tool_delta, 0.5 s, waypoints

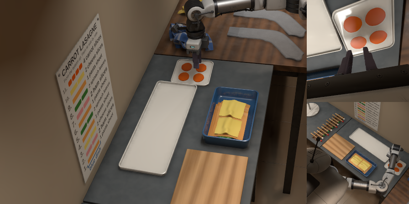R 72 1102 1522, 2 100 -2, 30 2 96, 27. Base. Camera 1980, -6 64 76, 100 9 0

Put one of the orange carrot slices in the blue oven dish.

R500500561499500495500
